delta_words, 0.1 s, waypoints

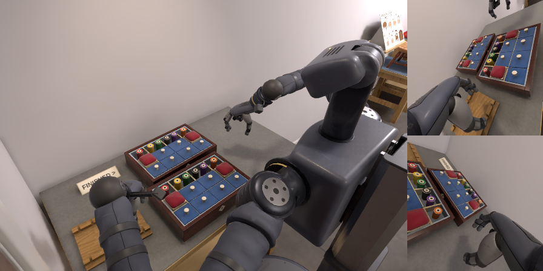R 140 624 861, 0 100 0, -91 0 41, 60, tips 15 9 125, 24 84 125, 6 84 125, -10 41 66, -22 39 60. L -186 623 469, 0 100 0, 4 0 -100, 60, tips 15 -9 125, 24 -84 125, 6 -84 125, -10 -40 66, -21 -39 60. Base. Camera 776, 0 60 80, 100 0 0

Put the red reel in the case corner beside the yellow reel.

done
